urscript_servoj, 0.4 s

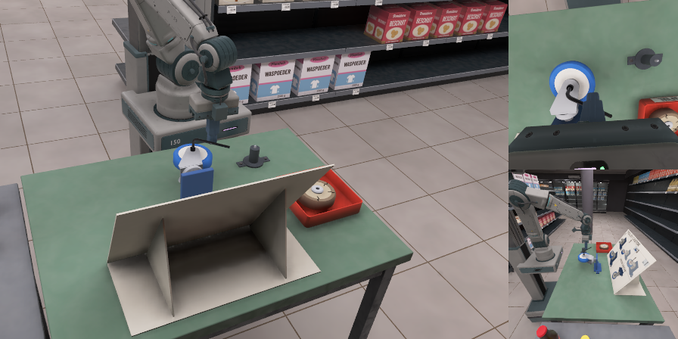R joints -99 -30 -96 119 -33 63 26, 437 -95 139, -1 1 -100, 11 99 0, 0. Torso joints 438. Base. Camera 1297 -613 773, -64 50 -58, 55 83 10
servoj([-1.7225, -0.5230, -1.6686, 2.0746, -0.5828, 1.1022, 0.4486])
rq_move(255)
set_torso([0.438])
set_base([0.000, 0.000, 0.0000])

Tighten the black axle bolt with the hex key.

servoj([-1.8362, -0.5968, -1.7838, 1.9432, -0.6366, 1.1541, 0.4194])
set_base([0.000, 0.000, -0.0003])
